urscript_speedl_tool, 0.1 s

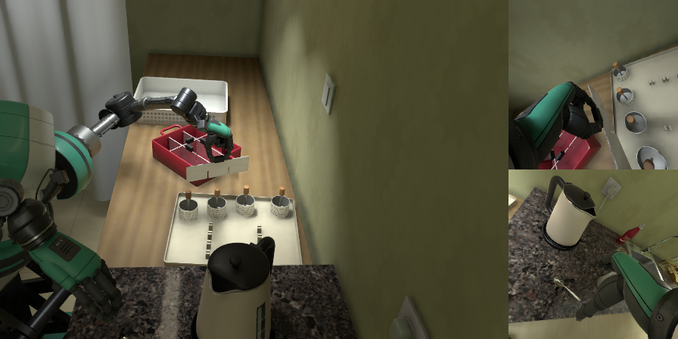R -239 650 529, 0 100 0, 96 0 -29, 96, tips 15 -12 123, 21 106 124, 4 106 125, -13 107 122, -28 104 102. L -45 770 1182, 1 100 0, -91 1 -42, 16, tips 16 -25 124, 15 -67 125, 6 -45 63, -10 -42 56, -22 -42 51. Base. Camera 960, 5 56 82, 100 -8 0

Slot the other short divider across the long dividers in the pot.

speedl(in_tool([0.000, 0.000, 0.000, 0.00, 0.00, 0.00]), a=5) # right
rq_move(0) # right
set_thumb([0.000, 0.000, 0.000]) # right
set_index([0.000, 0.000, 0.000]) # right
set_middle([0.000, 0.000, 0.000]) # right
set_ring([0.000, 0.000, 0.000]) # right
set_little([0.000, 0.000, 0.000]) # right
speedl(in_tool([-0.231, -0.049, 0.002, 0.00, -0.01, -0.54]), a=5) # left
rq_move(252) # left
set_thumb([0.000, 0.000, 0.000]) # left
set_index([0.000, 0.000, 0.000]) # left
set_middle([0.000, 0.000, 0.000]) # left
set_ring([0.000, 0.000, 0.000]) # left
set_little([0.000, 0.000, 0.000]) # left
set_base([0.000, 0.000, 0.00])
